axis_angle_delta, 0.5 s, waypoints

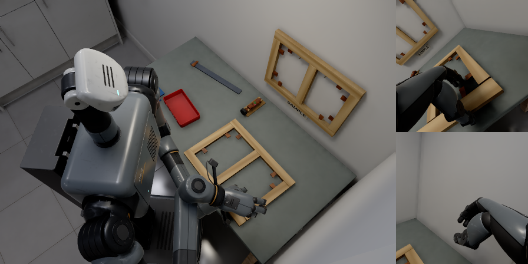R 445 -38 293, 52 25 -82, 80 -47 37, 25, tips 17 26 123, 25 67 124, 6 68 124, -13 40 67. L 389 25 25, -2 -1 -100, -76 -65 2, 79, tips 16 1 124, 28 -94 125, 6 -95 125, -13 -40 67. Base. Camera 333 -320 1226, -9 48 -87, 99 10 -5

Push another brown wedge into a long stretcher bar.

right position: 0.0 0.0 0.0; thumb: -0.1 0.0 0.0; index: 0.0 0.0 0.0; middle: 0.0 0.0 0.0; ring: 0.0 0.0 0.0
left position: -0.1 -0.1 -0.9; gripper: 5.8; thumb: 0.0 -0.3 0.0; index: -0.1 1.1 0.0; middle: 0.0 2.0 0.0; ring: 0.0 0.0 0.0
base: 0.0 0.0 0.0
